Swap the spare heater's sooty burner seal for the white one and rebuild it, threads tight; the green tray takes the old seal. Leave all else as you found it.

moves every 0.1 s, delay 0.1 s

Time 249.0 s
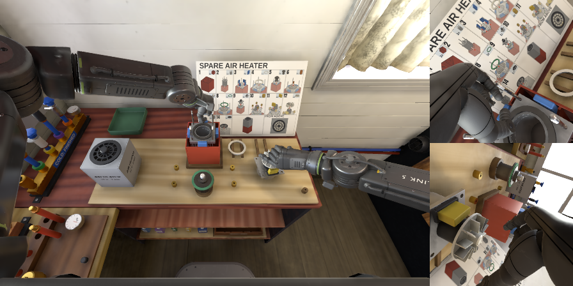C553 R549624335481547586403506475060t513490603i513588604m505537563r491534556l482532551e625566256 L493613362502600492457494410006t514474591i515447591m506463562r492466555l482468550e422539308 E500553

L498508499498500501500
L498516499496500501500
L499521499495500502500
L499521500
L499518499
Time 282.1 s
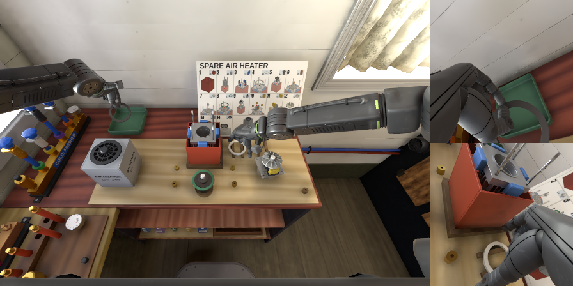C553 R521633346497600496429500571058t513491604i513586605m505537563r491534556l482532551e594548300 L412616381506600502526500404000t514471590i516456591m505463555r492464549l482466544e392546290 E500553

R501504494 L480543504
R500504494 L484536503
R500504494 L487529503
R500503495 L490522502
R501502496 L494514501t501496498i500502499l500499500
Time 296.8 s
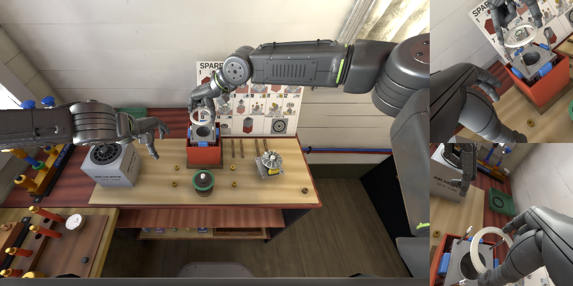C553 R490601354495600495410498544045t513501605i513580607m505538553r492536547l482535543e575540309 L462604329520598496482500402074t514506604i518413605m504427605r491466555l482467550e382544276 E500553

Lm501490500
hold
R501505499502500501500
R502515498505499503500t501511501i501490501e503505500
R503523497507499504500
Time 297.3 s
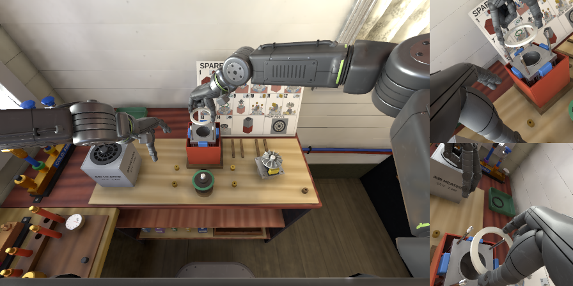C553 R490601354495600496410497544045t513501605i512579606m505538553r492536547l482535543e575540309 L462604329520598496482500402081t513510603i519410604m505410606r491466555l482467550e382544277 E500553

R502527497
R502525498
R501521498
R501516498 L500500499
hold
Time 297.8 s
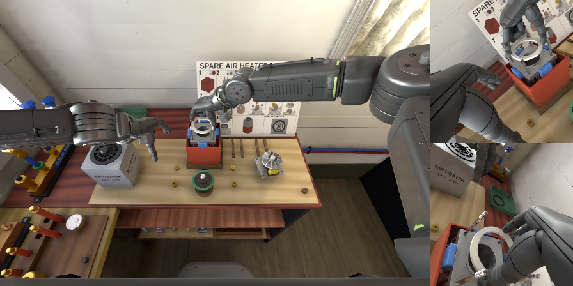C553 R490611354492600501410492543045t513501605i513579606m505538553r492536547l482535543e576544309 L462605329520598496482500402081t513511603i519410604m505410606r491466555l482467550e382544277 E500553

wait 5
L501499499
hold
hold
hold
R500504499501501496500 L506501496t500492501i500507501m500503499
R500509499503501492500 L512503494500499501500t500487501i500513501m500509499
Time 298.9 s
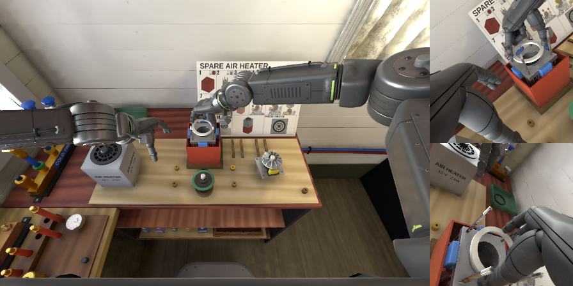C553 R490613354492600502410492543045t513501605i513579606m505538553r492536547l482535543e575545309 L462605329520598496482500402081t513510603i519411604m505410606r491466555l482467550e382544276 E500553

R500511499 L519505491t500485501i500515501m500511500e514496519
R500510499 L523506489500499502500t499488500i501513500m500513500e517498523
R501508499501500498500 L528507487500499502500t499494500i500505500m500513500e521499527
R501507499 L529507486501499503500t500493500i500505500m500511500e522502528
L523505489i500504500m500505500e518502522
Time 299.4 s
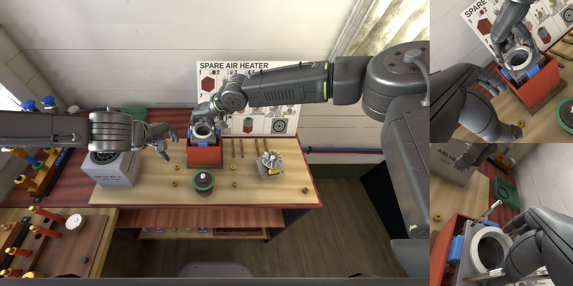C553 R490617354499600504410498544045t513501605i513579606m505538553r492536547l482535543e572543310 L470607326518598497484500401052t512493604i520428605m505428605r491466555l482467550e387543283 E500553

Lt500497500i500502500m500499500e511501513
L505501497t500493500i500503500m500502500r500500499l500500499
Lt500499500i500501500m500501500r501500500l500501500
Lt500495500i500503500m500504500r500500499l500500499
Lt500503500i501500500m500501500r500500501l500500501
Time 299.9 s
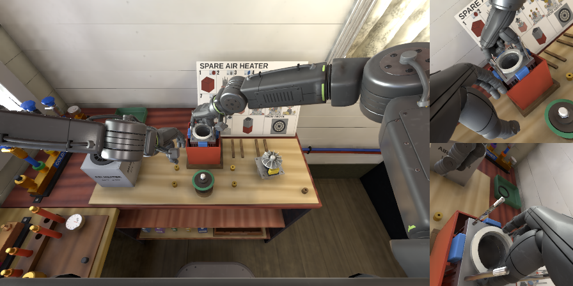C553 R490618354500600504410498544045t513501605i513579606m505538553r492536547l482535543e571544310 L474608324517599498484500401042t513487605i520432605m505432605r492466555l482467549e391544289 E500553

Rt500505501i500495501 L506501497i500499500
Rt499500500i499500500 L515504493500499501500t500503500i500499500m500499500
Rt500499500i500501500 L523506489500499502500
Rt500499500i500501500 L527508488
Rt500498500i500502500 L526510488500499502500
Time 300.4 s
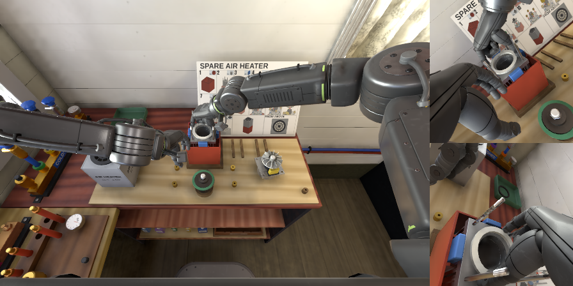C553 R490618354500600504410498544047t513499605i513581606m505538553r492536547l482535543e571544310 L479610322516599498485500401044t513489605i520432605m505432605r492466556l482467550e395544292 E500553

Rt500497500i500502499 L523511490500499502500e528505522
Rt500493499i500505499m500499503r500500502l500499502 L519513491
Rm500500505r500499503l501498503 L516515493
R500498498t500495499i500506498m500500505r500498506l501498505 L512515494
R500497498m500500505 L510515496
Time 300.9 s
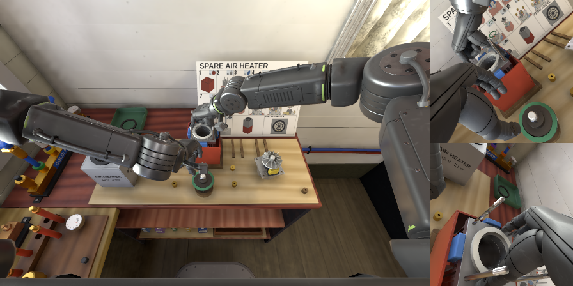C553 R490618354500600504410498544055t513493604i513584606m505537556r492535549l482534545e571544310 L487615319514599498486500401044t513489605i520432605m505432605r492466556l482467550e405547300 E500553

R500493498i500504499m500499504r500500503l500500503 L508514496
R501489498t500499500m500499504r500500502 L507512497
R501485499l500500502 L506510497
R500480499r500500502e501489498 L505509498
R500481499 L504507498
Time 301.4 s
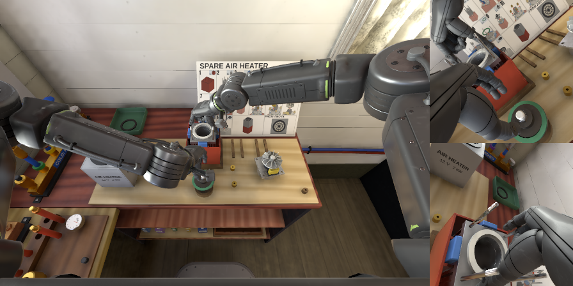C553 R490615354500600504410498544059t513491604i513587604m505537562r492534554l482533550e572542310 L490620318514599498486500401044t513489605i520432605m505432605r492466556l482467550e409552303 E500553

Rr500500501
R500494498
L500500499
hold
hold
hold
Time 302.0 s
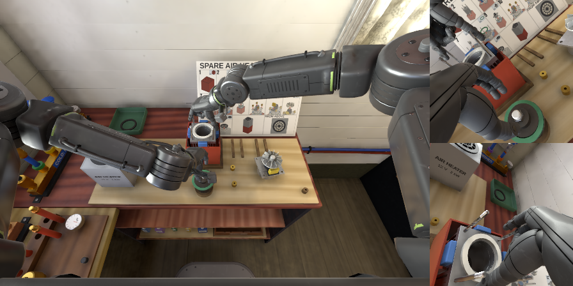C553 R490610354500600504410498544059t513491604i513588604m505537562r492534555l482533550e572539309 L490622318514599498486500401044t513489605i520432605m505432605r492466556l482467550e410553303 E500553

R500486498
R500474499500501500500
R500467499500505501500
R500470498499512501500
R500478499499521501500
R500488499499530501500
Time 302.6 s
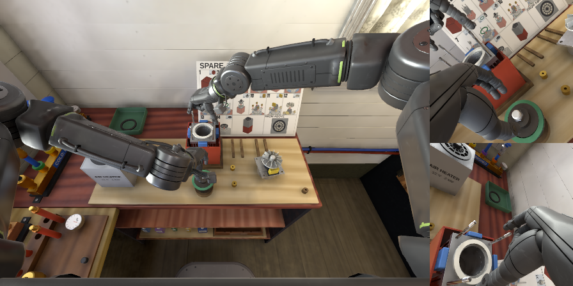C553 R490602354499600504412497548059t513491604i513588604m505537562r492534555l482533550e573534308 L490622318514599498486500401044t513489605i520432605m505432605r492466556l482467550e410553303 E500553

R500495499499536502500
R500498499499539502500e480479497
R500498499499539502500
R500498499499540502500
R500498499499540503500e485508506
